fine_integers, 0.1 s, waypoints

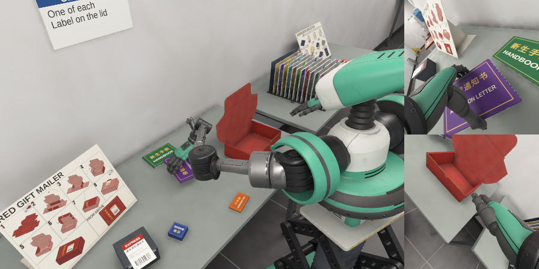R 447 -303 149, -5 -3 -100, 79 62 -6, 30, tips 55 104 74, 27 143 97, 5 154 102, -18 145 98, -40 123 85. L 585 353 54, 5 2 -100, 4 -100 -2, 96, tips 15 23 117, 21 -118 117, 4 -118 117, -12 -118 115, -28 -111 97. Base. Camera -343 677 930, 73 -34 -59, -46 -88 -6
44684,-30257,14874,-13603,-27934,833,2957,5529,10379,7418,2680,14317,9667,452,15355,10206,-1776,14499,9767,-4032,12273,8523,58543,35274,5373,-31171,-676,-795,9600,1511,2330,11666,2105,-11756,11662,412,-11846,11658,-1250,-11764,11455,-2828,-11147,9725,0,0,0

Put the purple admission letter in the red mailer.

44551,-30223,14944,-13421,-28009,709,2924,5628,10339,7422,2693,14286,9687,454,15301,10216,-1766,14513,9760,-4030,12243,8549,50848,33931,6901,-31152,-567,-694,9538,1429,1234,12070,2092,-10809,12050,419,-11662,11723,-1229,-11480,11544,-2839,-11198,9720,58,4,-3
